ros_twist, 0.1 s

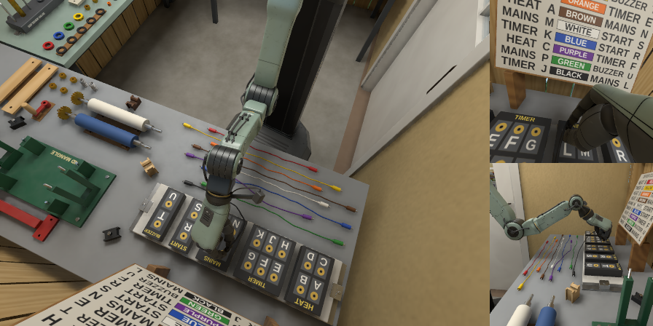R 747 183 118, 10 37 -92, 99 -15 5, 0, tips 20 45 149, 22 72 151, 8 54 75, -14 52 68. Base. Camera 789 249 852, -36 -19 -91, -50 86 2

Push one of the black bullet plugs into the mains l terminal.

twist: {linear: {x: 0.045, y: -0.019, z: -0.021}, angular: {x: 0.45, y: 0.16, z: 0.05}}
gripper: {position: 0.000}
thumb: {thumb_x: 0.000, thumb_y: 0.000, thumb_z: 0.000}
index: {index_x: 0.000, index_y: 0.000, index_z: 0.000}
middle: {middle_x: 0.000, middle_y: 0.000, middle_z: 0.000}
ring: {ring_x: 0.000, ring_y: 0.000, ring_z: 0.000}
cmd_vel: {linear: {x: 0.000, y: 0.000}, angular: {z: 0.00}}
